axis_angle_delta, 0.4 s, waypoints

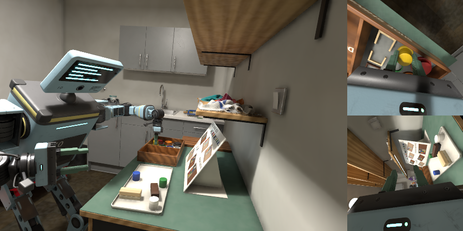R 506 -231 1012, 60 80 1, 1 0 -100, 44. L 348 553 847, -1 0 -100, -54 84 0, 35. Base. Camera 959 -644 1259, -37 92 -15, 92 39 9

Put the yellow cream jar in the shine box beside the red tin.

right position: 0.0 0.0 0.0; rotation: -0.13 -0.05 0.99 0.6
left position: 0.0 0.0 -0.1; rotation: -0.09 0.51 -0.86 0.4; gripper: 5.0
